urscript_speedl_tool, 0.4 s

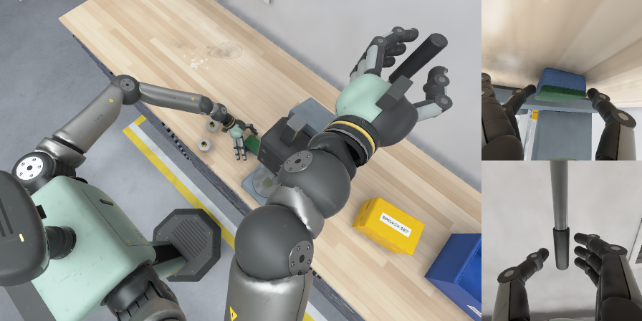R 237 252 224, 68 3 73, -73 0 68, 41, tips 0 -30 145, 23 28 147, 0 28 147, -23 28 147. L 46 1022 443, 63 73 -27, 39 0 92, 84, tips 0 52 145, 23 -103 129, 0 -50 147, -23 -103 129. Camera 1049, -1 95 32, 100 1 0

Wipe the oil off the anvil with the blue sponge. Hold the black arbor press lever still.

speedl(in_tool([0.000, 0.000, 0.000, 0.00, 0.00, 0.00]), a=5) # right
rq_move(199) # right
set_thumb([0.000, 0.012, 0.000]) # right
set_index([0.000, -0.016, 0.000]) # right
set_middle([0.000, -0.016, 0.000]) # right
set_ring([0.000, -0.016, 0.000]) # right
speedl(in_tool([0.000, 0.000, 0.000, 0.00, 0.00, 0.00]), a=5) # left
rq_move(137) # left
set_thumb([0.000, -0.013, 0.000]) # left
set_index([0.000, 0.000, 0.000]) # left
set_middle([0.000, 0.033, 0.000]) # left
set_ring([0.000, 0.000, 0.000]) # left
